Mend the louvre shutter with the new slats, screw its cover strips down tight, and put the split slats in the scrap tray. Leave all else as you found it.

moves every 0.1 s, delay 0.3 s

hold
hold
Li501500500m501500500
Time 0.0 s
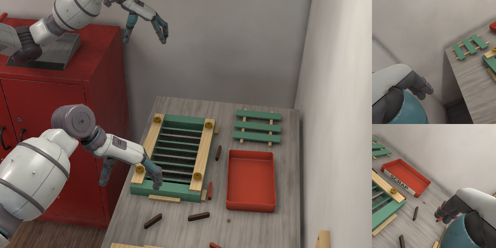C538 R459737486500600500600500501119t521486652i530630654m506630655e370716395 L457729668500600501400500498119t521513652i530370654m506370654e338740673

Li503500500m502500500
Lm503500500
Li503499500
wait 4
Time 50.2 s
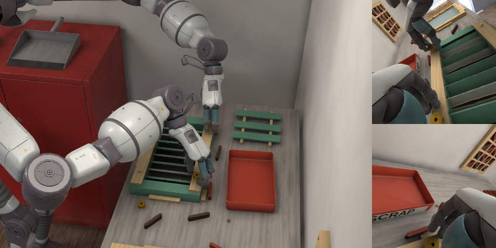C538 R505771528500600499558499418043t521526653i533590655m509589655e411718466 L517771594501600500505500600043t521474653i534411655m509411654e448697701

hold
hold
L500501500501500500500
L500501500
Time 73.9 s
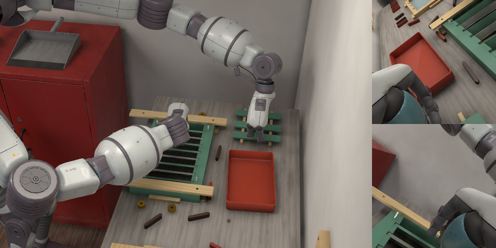C538 R490768579507591541515458590019t522536653i531578655m506572653e405716457 L556774581505597524516476596033t517502654i529449641m507447638e469690648

R501504502i500494498m500495498 L501517503
R501504503 L501517503t500501500
R501504503i500496499 L502515502
R501505503499501500500i500496499 L500514501
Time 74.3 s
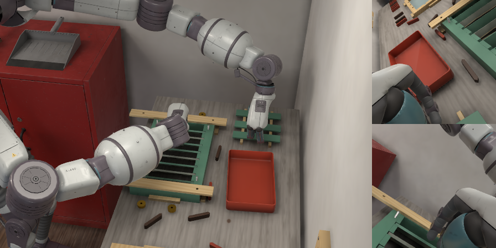C538 R490769580507591541515458590013t522536653i530571653m506566651e405716458 L556778581505597523516476596037t516506653i529449641m507447638e469692647

R501505503 L500512500
R501504503i500496499 L500509500
R501508505i500496499 L500507500
R502514509 L500506501
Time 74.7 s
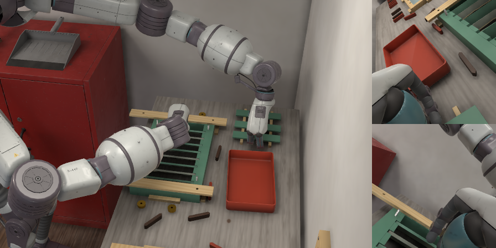C538 R491770581507591541516459590009t522536653i530567652m506564650e405717459 L556783582505597523516476596038t516506653i529449641m507447638e468695645

R502517512e506508511 L500506501500500501500t500500499
R502516513e506506510 L500506502500500501500t501500500e501500497
R503512509 L500506502t501498500
R502509507t500499500 Lt501493502
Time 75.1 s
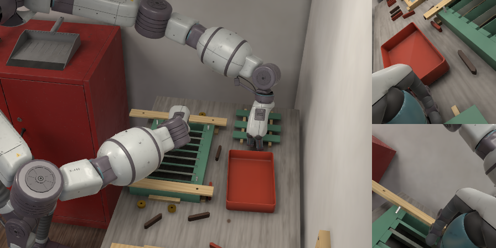C538 R491775584507591541516459590007t522536653i530563651m506564650e406719462 L556785581505597524516475596040t516508652i529449641m507447638e468696643

R501507505 Lt500490502
R501507505t500501500 Lt500491502
R501507503 L501504501t500492502
Lt500494502
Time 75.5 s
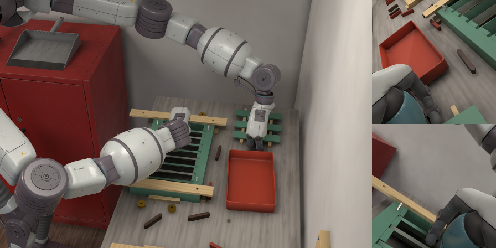C538 R492778587508591540516459590009t522534653i530563651m506564650e408720465 L556785582505597525516474595042t515510652i529449641m507447638e468695642

Lt500495502
hold
Lt500494501
Lt499500500
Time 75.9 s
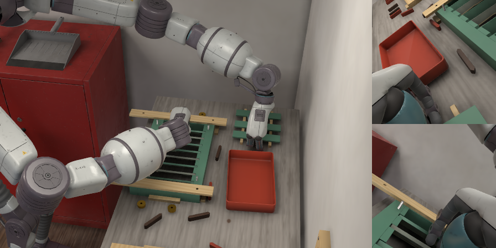C538 R492779587507592539516460590008t522535653i530563651m506564650e409721465 L556785582505597526516474595041t515510652i529449641m507447638e469695642

hold
hold
Rt500501500i500496498m501494496
hold
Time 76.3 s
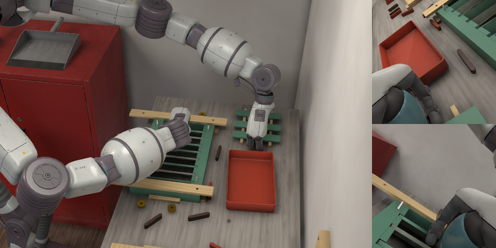C538 R492779587508592540516460590008t522535654i530563651m506564650e408721465 L556785582505597525516474595043t514511652i529449641m507447638e469695642

Lt500499500
Ri499498498m500497497
hold
Ri500498499m500498498
